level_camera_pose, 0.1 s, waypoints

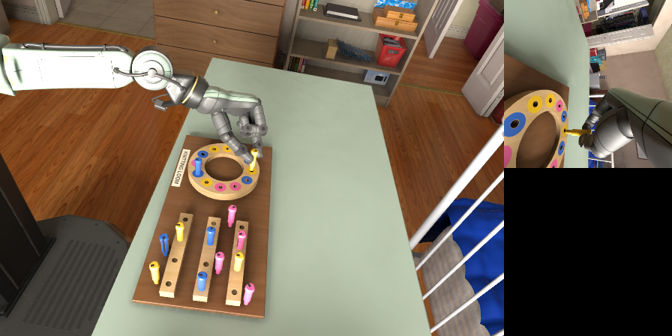R 67 498 551, 51 70 -50, 77 -11 63, 0, tips 19 41 148, 22 67 151, 8 54 76, -14 52 67. Camera 582, 9 70 71, 99 -13 0
R517624388551570450577489563000t500500500i500500500m500500500r500500500

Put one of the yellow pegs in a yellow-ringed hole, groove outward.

R517624388551570449577489562000t503510497i500491497m500500501
